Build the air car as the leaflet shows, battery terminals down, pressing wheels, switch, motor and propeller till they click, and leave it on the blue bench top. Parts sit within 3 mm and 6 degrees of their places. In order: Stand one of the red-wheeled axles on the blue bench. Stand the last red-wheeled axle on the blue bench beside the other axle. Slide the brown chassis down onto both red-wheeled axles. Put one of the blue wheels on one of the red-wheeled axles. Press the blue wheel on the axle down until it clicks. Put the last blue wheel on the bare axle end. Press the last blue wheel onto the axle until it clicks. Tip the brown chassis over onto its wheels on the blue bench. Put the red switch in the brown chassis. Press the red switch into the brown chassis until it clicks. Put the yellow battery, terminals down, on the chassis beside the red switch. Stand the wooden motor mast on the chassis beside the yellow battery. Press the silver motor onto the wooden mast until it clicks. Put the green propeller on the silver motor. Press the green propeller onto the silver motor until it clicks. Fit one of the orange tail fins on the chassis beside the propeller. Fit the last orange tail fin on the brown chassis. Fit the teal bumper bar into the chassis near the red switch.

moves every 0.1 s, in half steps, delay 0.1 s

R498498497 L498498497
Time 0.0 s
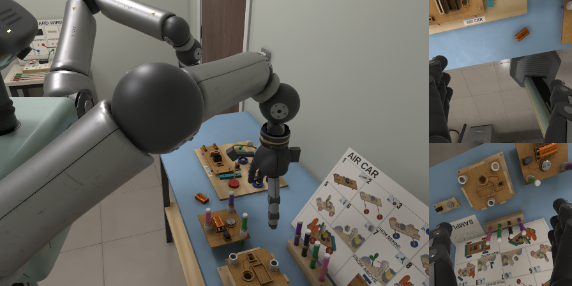C531 R535618389499600500494500600126t500425645i523574647m500574647r477574647e487537329 L485620478500600500507500400126t500576645i523426647m500426647r477426647e412528491

Li500498499r500498499
Li500490495r500490495
L497498499i500486493r500486493
Li500480489r500480489
Li500485491r500485491
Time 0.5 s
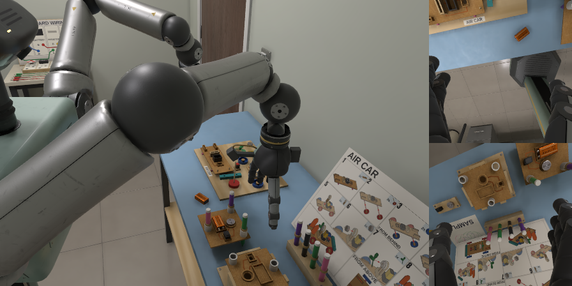C531 R535618388499600500494500600126t500425645i523574647m500574647r477574647e487537330 L485620478499600500506500400126t500576645i523415641m500426647r477415641e413528491

Li500487491r500487491
Li500491493r500491493
hold
hold
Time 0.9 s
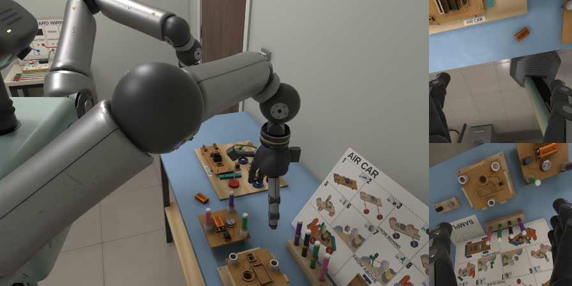C531 R535618388499600500494500600126t500425645i523574647m500574647r477574647e487537330 L485620478499600500506500400126t500576645i523399630m500426647r477399630e412528491

Ri500503499r500503499
Ri500511495r500511495
Ri500517491r500517491
Ri500519489r500519489
Ri500516489r500516489
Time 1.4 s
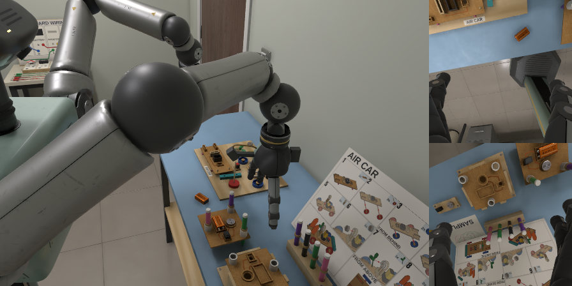C531 R535618388499600500494500600126t500425645i523586641m500574647r477586641e487537330 L485620478499600500506500400126t500576645i523398630m500426647r477398630e412528491

Ri500512491r500512491
Ri500508493r500508493
Ri500505496r500505496
hold
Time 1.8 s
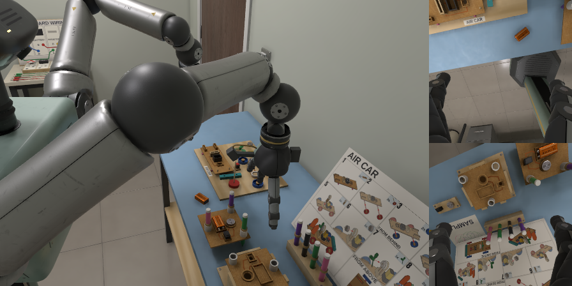C531 R535618388499600500494500600126t500424645i523601630m500574647r477601630e487537330 L485620478499600500506500400126t500576645i523398630m500426647r477398630e412528491

R496504497t500504500m500496500 L498504497t500496500m500504500
R496514497t500507500m500493500 L498512497t500495500m500505500
R497514499t500510500m500491500 L498514497m500505500
R499508498t500511500m500490500 Lt500496500m500504500
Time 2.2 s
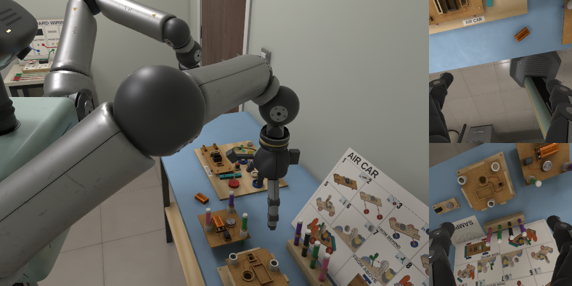C531 R535620388499600500494500600121t500430645i523603629m500568647r477603629e488538329 L485622477499600500506500400123t500571645i523398630m500431647r477398630e413528491

Rt500509500m500490500 L497500499t500496500m500504500
Rt500508499m500489499 Lm500504500
Rt500506499m500489499 Lt500497500m500504500
R496498497t500506500m500489500 Lt500497500m500504500
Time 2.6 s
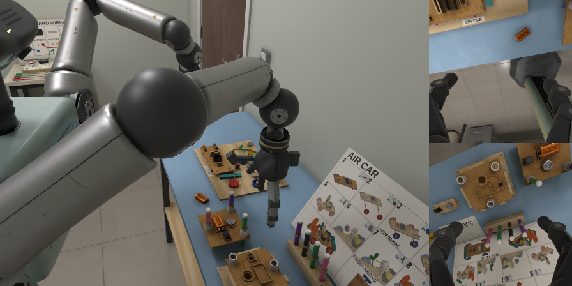C531 R535621389499600500494500600097t500441645i523603629m500555647r477603629e488538329 L485622477499600500506500400114t500567645i523398630m500436647r477398630e413529492

Rt500507500m500490500 Lm500504500
R495496496t500508500m500489500 L496496497t500497500m500504500
Rt500509500m500489500 Lt500497500m500504500
R495498496t500509500m500488500 Lt500497500m500504500
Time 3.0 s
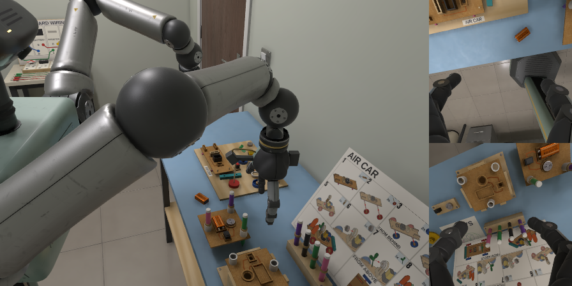C531 R535621388499600500494500600077t500448645i523603629m500542646r477603629e488538329 L485622477499600500506500400105t500564646i523398630m500441647r477398630e413529492

Rt500509500m500488500 Lt500497500m500504500
Rt500509500m500488500 L498498497t500497500m500504500
Rt500508500m500488500 Lt500497499m500504500
R498494497t500509500m500488500 L498492497t500497499m500504500
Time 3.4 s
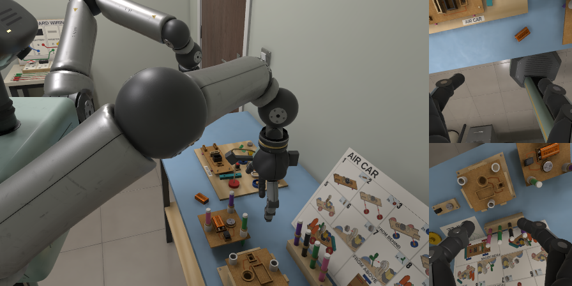C531 R534621388499600500494500600053t500457645i523603629m500528647r477603629e488538329 L484622477499600500506500400097t500560646i523398630m500445647r477398630e413529492

R498482497t500510500m500490500e500486504 L499482498t500497500m500504500e504484500
R498468497t500511500m500495500e502472503 L499468498t500496500m500504500e505470502
R496458497t500512500m500497500e502462503 L496458497t500496500m500504500e505460502
R496450497t500512499m500498500e498458505 L496450497t500496500m500505500e503456496
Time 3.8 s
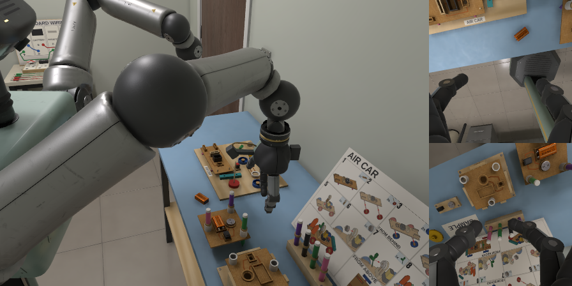C531 R535616388499600500494500600032t500468645i523603629m500518647r477603629e488534329 L485617477500600500506500400089t500557645i523398630m500450647r477398630e413525492

R498446497t500513499e497456506 L498446497t500496500m500505500e502454495
R498452497t500510497i500498502m500485495r500498502e498458505 L498450497t500496500m500505500e503456498
R498458497t500520491i500494505m500468483r500494505e500462504 L496458497t500496500m500505500e504458500
R497458499t500500501i500500499m500503501r500500499e500462504 L499458498t500496500m500505500e504458500
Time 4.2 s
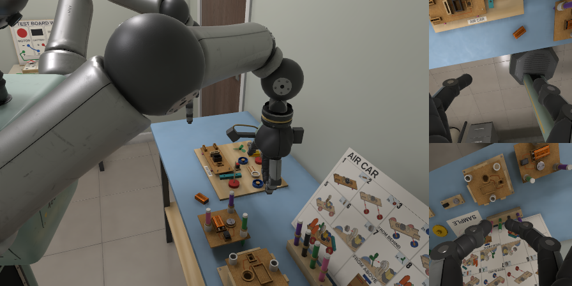C531 R534605388499600500494500600010t500481644i523602630m500509644r477602630e487525329 L484607477500600500507500400079t500553645i523398630m500455647r477398630e412516491

R497458499t500499502i500501499m500508504r500501499e500460504 L499458498t500496500m500505500e505458502
R496456497t500497503i500504497m500516506r500504497e500460504 L496456497t500496500m500505500e505458502
R498456497e500460504 L496456497t500495500m500505500e504458500
R498456497e500460504 L498454497m500505500e504458500
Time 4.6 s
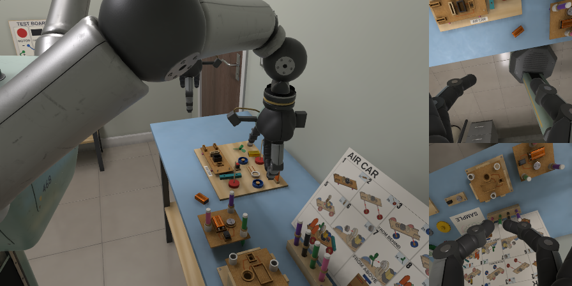C531 R534596388499600500494500600012t500483644i523603629m500512646r477603629e487516329 L484598477499600500506500400070t500549645i523398630m500461647r477398630e412507491

R498458497e500462504 L498458497t500496500m500505500e505458502
R496460497e502462503 L498460497t500496500m500505500e505460502
R496466497e504466503 L497466499t500496500m500505500e508462502
R498478497e506474503 L497476499t500495500m500505500e509470504
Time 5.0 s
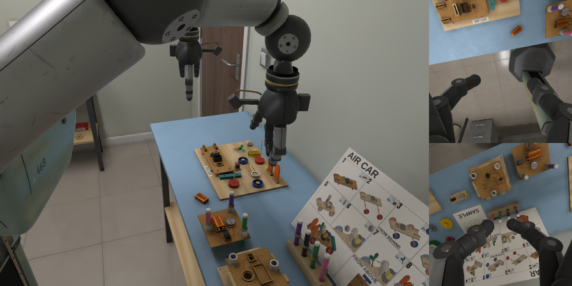C531 R534587388499600500494500600016t500482645i523603629m500516646r477603629e488506329 L485589477500600500506500400060t500544645i523398630m500467647r477398630e413497491

R498490497 Lt500495500m500505500
L498496497t500495500m500505500
Lt500495500m500506500
Lt500495500m500506500
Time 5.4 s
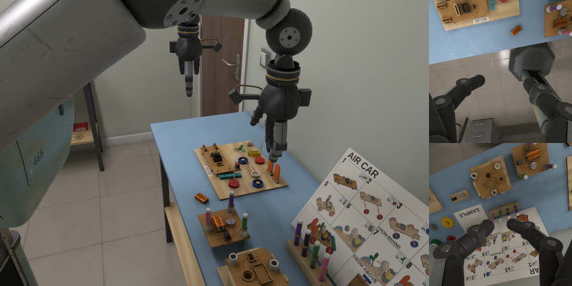C531 R535586388499600500494500600016t500482645i523603629m500516646r477603629e488503328 L485587477499600500506500400049t500539645i523398630m500473647r477398630e413494492

R496498497 Lt500495500m500506500
Lt500495500m500506500
Lt500495500m500506500 B501502503
Lt500495500m500506500 B503508509
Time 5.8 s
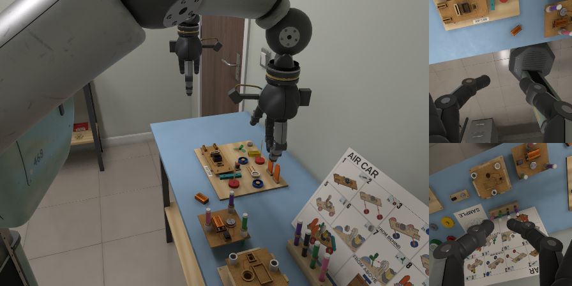C531 R534586388499600500494500600016t500482645i523603629m500516646r477603629e488503328 L484587477499600500507500400037t500534645i523398630m500480647r477398630e413494492

Lt500494500m500506500 B507516517
Lt500494500m500506500 B510523525
Lt500494500m500506500 B513530533
Lt500494500 B515537540
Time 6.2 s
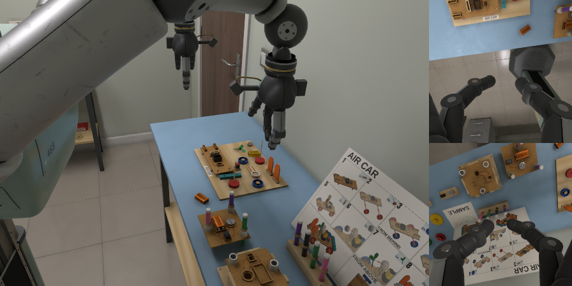C531 R536586403499600501488499599016t500482645i523603629m500516646r477603629e492503339 L481587489499600500512500401024t500528645i523398630m500487647r477398630e409494498

Lt500494500 B517543546
Lt500494500 B518548552
Lt500494500m500501500 B520552557
Lt500494500 B521557561
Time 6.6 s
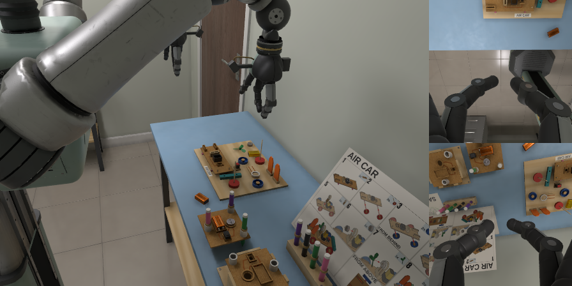C531 R535586444499600500474499597016t500482645i523603629m500516646r477603629e501503371 L468587520499600500527500404014t500521645i523398630m500490647r477398630e397494517

Lt500494500 B522559564
Lt500494500 B523562567
Lt500494500 B524563568
Lt500497499i500499499m500505498r500499499 B524563568
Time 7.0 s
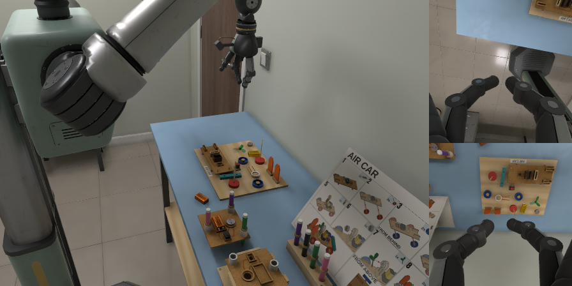C531 R525586496499600500456500590016t500482645i523603629m500516646r477603629e505503417 L444587559499600500545500411007t500515645i523398630m500490647r477398630e375494541

Lt500498500m500499500 B523563568
Lt500498500m500499500 B523562567
Li500498498r500498498 B522558563
B520554559
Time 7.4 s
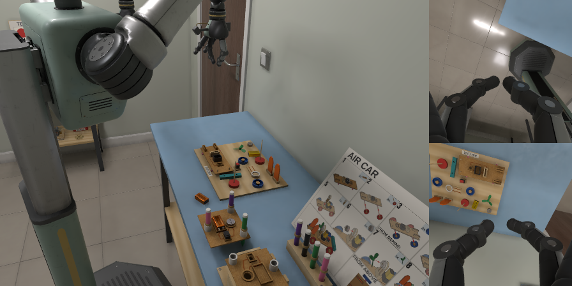C531 R503586548499600500438500579016t500482645i523603629m500516646r477603629e500503466 L411587592500600499562500422003t500512645i523399631m500491646r477399631e347494561

B519553557
B518546550
B516540544
B514535539
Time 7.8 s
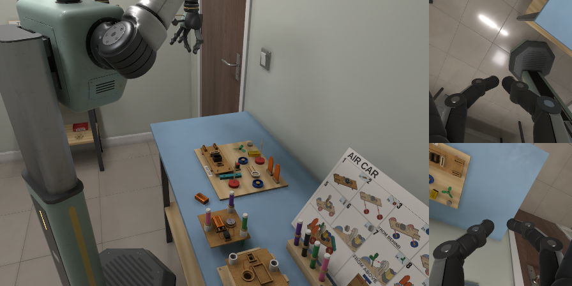C531 R478586584499600499426500568016t500482645i523603629m500516646r477603629e489503504 L380587613500600499574499433003t500511645i523399631m500491646r477399631e322494572

B511528531
B509521523
B506514515
B503506507
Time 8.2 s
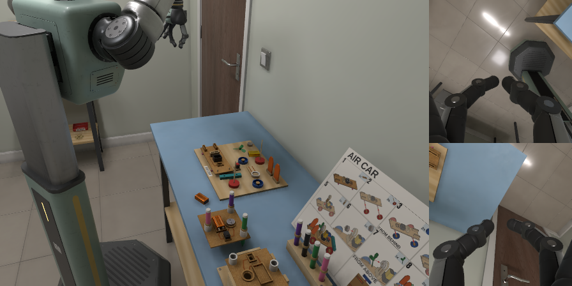C531 R463586602500600499421500561016t500482645i523603629m500516646r477603629e479503526 L363587622500600499580500440003t500511645i523399631m500491646r477399631e306494577

hold
hold
hold
hold
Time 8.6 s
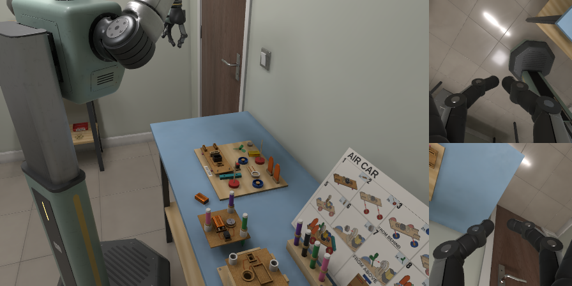C531 R463585602499600500420499561016t500482645i523603629m500516646r477603629e478503528 L363587622500600500580500440003t500511645i523399631m500491646r477399631e305493578

hold
R507504492
R521512477
R542524456
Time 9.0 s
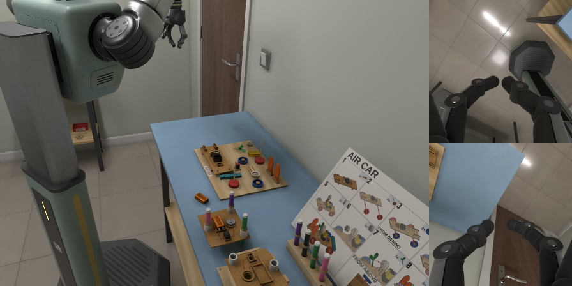C531 R463587602500600499420500561016t500482645i523603629m500516646r477603629e478503528 L362587623500600499580500440003t500511645i523399631m500491646r477399631e305494578

R560536439501502502500
R572546428 L503496494
R578552422503502501500e584518442
R581556419503502501500e582520434
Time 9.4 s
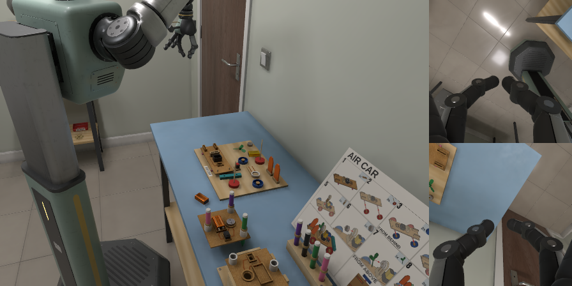C531 R477596589499600500421499561016t500482645i523603629m500516646r477603629e494505520 L363587623500600499580500440003t500511645i523399631m500491646r477399631e305494578

R581556419501502502500e575524433
R581556419501502502500e570528432
R581554419501502502500e562528431
R584556417e557532430
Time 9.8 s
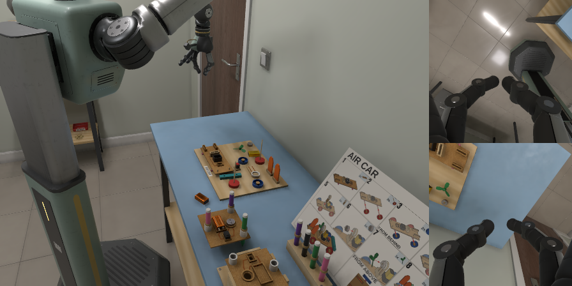C531 R494608572498600502422497563016t500482645i523603629m500516646r477603629e511510504 L362587623500600499580500440003t500511645i523399631m500491646r477399631e305494578

R585556418501502502500e558546427
R585556418e557556421
R584556417500502500500e551564419
R582556418500502500500e540560420
